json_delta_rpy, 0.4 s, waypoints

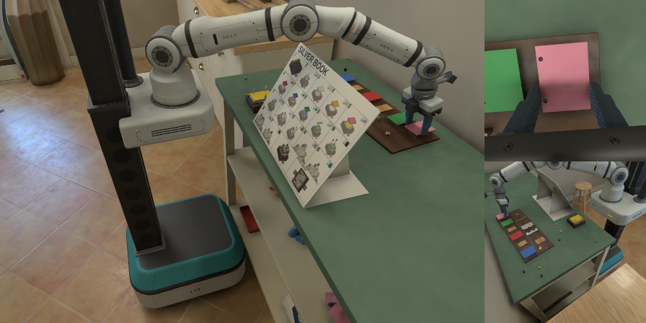R 766 -347 893, 21 1 -98, 8 -100 1, 55. Base. Camera -38 -1033 1506, 23 73 -64, 95 -31 -1

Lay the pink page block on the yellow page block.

{"arm": {"position": {"x": -69.6, "y": 33.9, "z": 124.4}, "rotation": {"roll": 0.0, "pitch": 0.1, "yaw": 0.0}, "grip": 0.42}}
